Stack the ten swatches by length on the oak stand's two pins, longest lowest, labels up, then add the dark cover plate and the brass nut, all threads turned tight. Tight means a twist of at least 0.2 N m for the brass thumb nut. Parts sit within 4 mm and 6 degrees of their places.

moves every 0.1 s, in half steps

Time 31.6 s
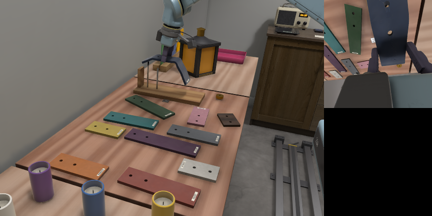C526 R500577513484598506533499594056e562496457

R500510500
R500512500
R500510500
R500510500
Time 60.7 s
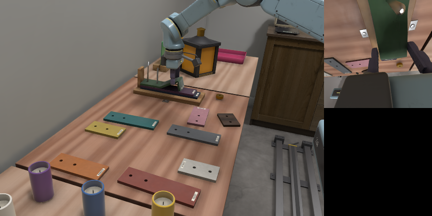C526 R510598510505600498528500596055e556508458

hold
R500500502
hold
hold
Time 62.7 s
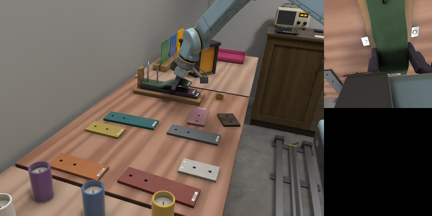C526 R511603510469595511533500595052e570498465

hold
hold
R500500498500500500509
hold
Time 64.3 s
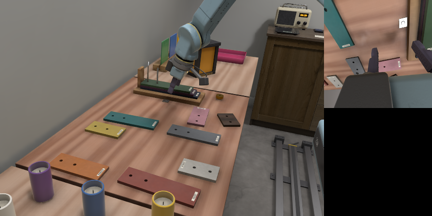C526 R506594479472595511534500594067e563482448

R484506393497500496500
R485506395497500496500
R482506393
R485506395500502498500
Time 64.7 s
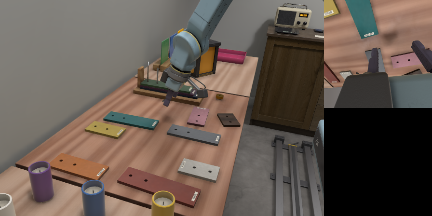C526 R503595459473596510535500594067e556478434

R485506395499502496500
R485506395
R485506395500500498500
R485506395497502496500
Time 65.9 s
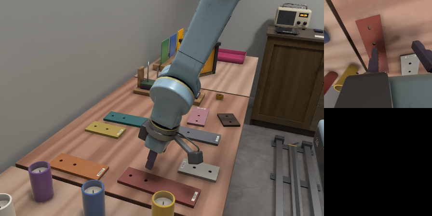C526 R493602391478597509538500592067e540481377

R489530429
R494530458
R499520482
hold
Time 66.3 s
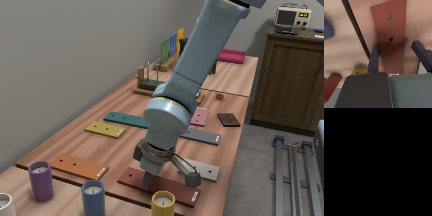C526 R492608380479597509538500593067e538486368

hold
hold
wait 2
R498504500
R496508501
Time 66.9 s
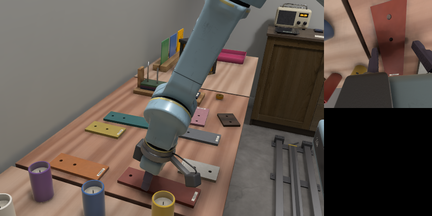C526 R492608380479597509538500593067e538486368

R498512500
R500512500
R500510500
R500510502
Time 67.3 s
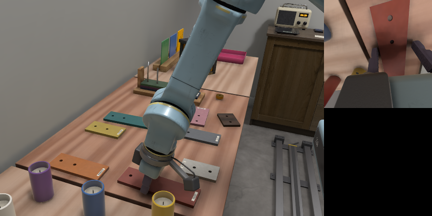C526 R491611380479597509538500593067e537488368

R503510504
R503508504
hold
hold
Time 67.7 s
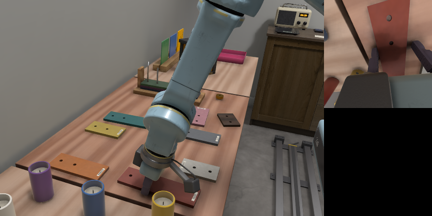C526 R492612380479597509538500593067e536489369

R500502500500500500485
hold
hold
hold
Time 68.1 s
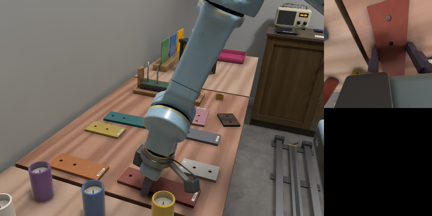C526 R492612380479597509538500593055e536489368

hold
hold
R500484500500500500496
R498462500
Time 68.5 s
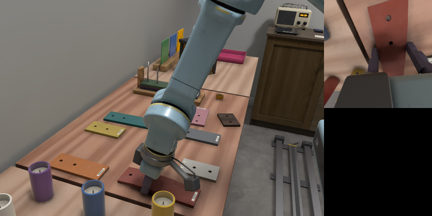C526 R492610381479597509538500593056e537488368

R498430500
R500408502
R500394510
R500394522
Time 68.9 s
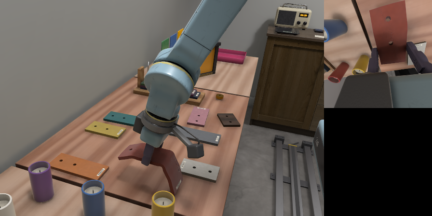C526 R492589382479597509538500592056e546475367

R500404545
R502418567500498500500
R502442589e522468553
R503468603
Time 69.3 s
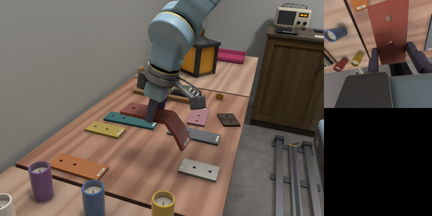C526 R492575395479597509537500593056e555465375

R502488609
R502498611500498500500
R504500611
R505500613
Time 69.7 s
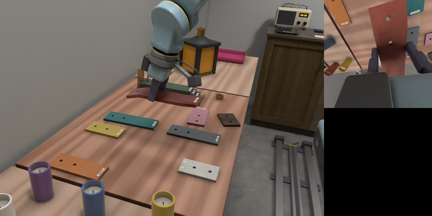C526 R493573422479597509536500593056e554464392

R505502613
R502502611500498500500
R502500611
R505500613
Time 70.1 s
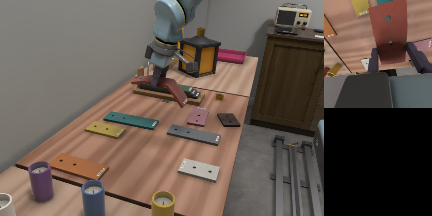C526 R494573447479598508535500594056e554467409

R504502611
R505502613
R504502611500498502500
R504500611
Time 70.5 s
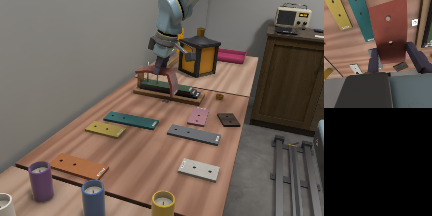C526 R495574468479597508535500594056e554473424

R505500613
R504502611
R505502613500498500500
R504502611
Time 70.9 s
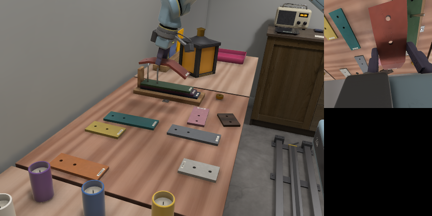C526 R495574493479597508534500594056e556483439

R504506607
R504510599
R502520567
R501526536
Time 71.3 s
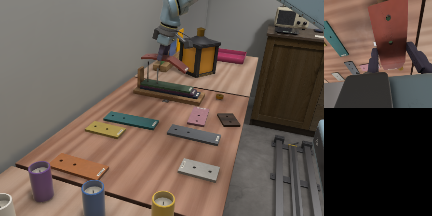C526 R496577514479598508533500594056e556496452

R498520513
hold
hold
hold
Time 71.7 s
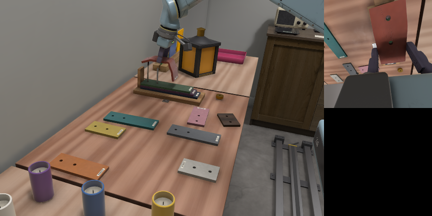C526 R496579514479597508533500594056e556499453

hold
hold
R500502500
R500506500
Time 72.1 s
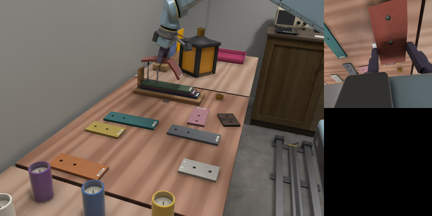C526 R496579514479597508533500594056e556499453

R500510500
R500510500
R500510500
R500512500
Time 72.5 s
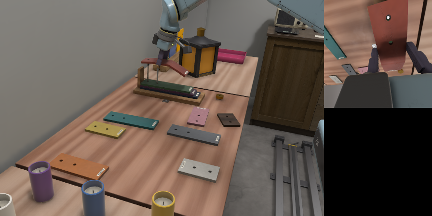C526 R496581514479597508533500594056e556500454

R500512500
R500510500
R500512500
R500512500
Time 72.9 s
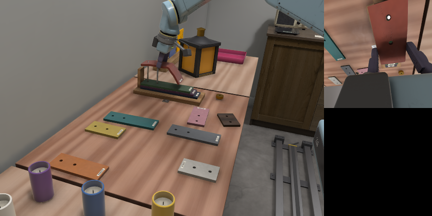C526 R496583514479597508533500594056e555501454

R500508500
hold
hold
R500508500
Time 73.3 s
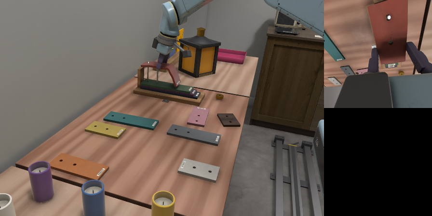C526 R496584514479597508533500594056e555501454

R500518500e491510498
R500526500
R500528500
R500534500
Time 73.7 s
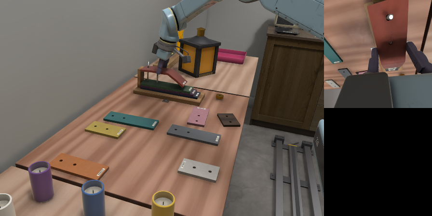C526 R496590515479597508533500594056e554504454

R500538500
R500540500
R500538500
R500536500
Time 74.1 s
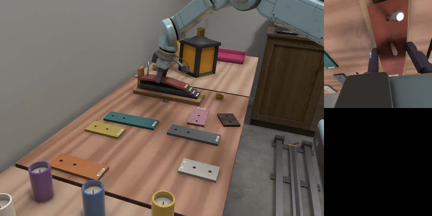C526 R496599514479597508533500594056e553509456

R500528500
R500518500
hold
hold
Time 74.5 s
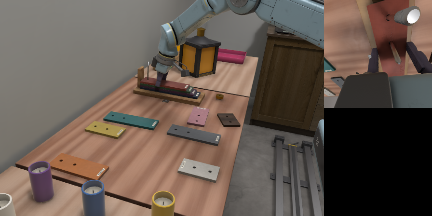C526 R496602515479597508533499594056e552512457

hold
R500500500500500500512
hold
hold
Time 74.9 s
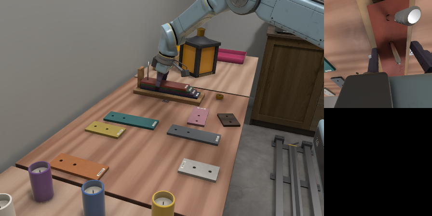C526 R496602515479597508533499594064e552512457

hold
hold
R500498498
R499494496
R499478496
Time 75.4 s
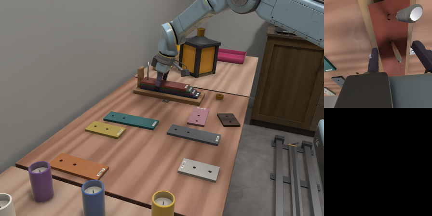C526 R496601514479597508533500594068e552511456

R497458496
R494434487500498500500
R489422472
R476432447
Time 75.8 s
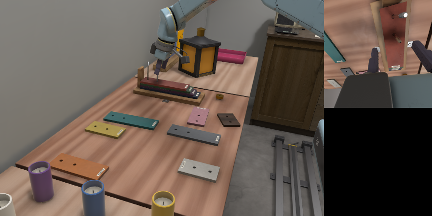C526 R494587510479597508533499595068e553502452

R466458427500498500500
R459488412
R459508408500498500500
R456518404
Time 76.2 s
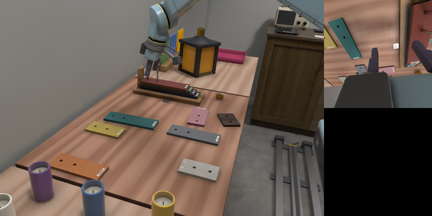C526 R485585491478597508531499595068e549494441

R459522408500498502500
R459524410
R459528410500498500500
R459538410498496500500
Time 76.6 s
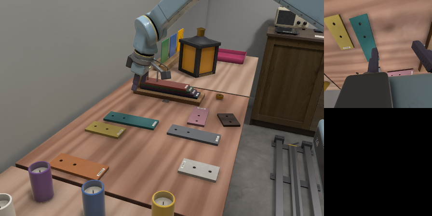C526 R476591471478597508530499595068e542493430

R464544415
R468558427
R473566440
R483562462
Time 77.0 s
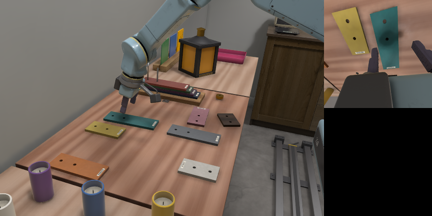C526 R470603456477597507529500596068e535500422

R493546485500498502500
R499524496
R500508500500500500500
hold
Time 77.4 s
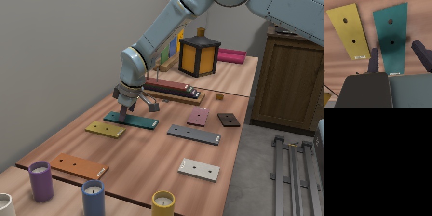C526 R469608455477597507528500596068e533504422

hold
R500502500
R500508502502500500500
R500512502
R500512502
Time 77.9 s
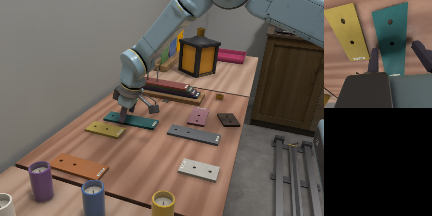C526 R469609455477597508528499596068e533505422

R500510502
R500510502
R501510504
R503508504
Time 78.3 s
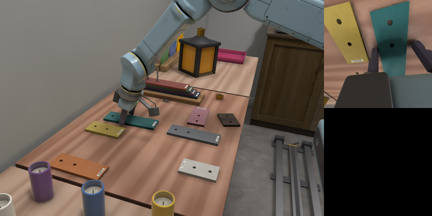C526 R469612456477597508528499596068e532506423

hold
R500502500
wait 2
R500502500500500500485
hold
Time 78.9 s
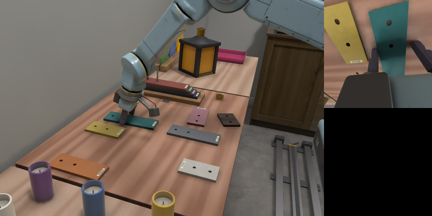C526 R469612456477597508528499596068e532507423

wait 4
R500502500500500500496
hold
hold
hold
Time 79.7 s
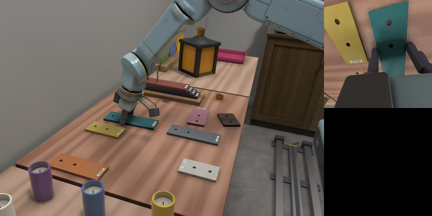C526 R469612456477597508528499596056e532507423

hold
hold
hold
hold
R500486500
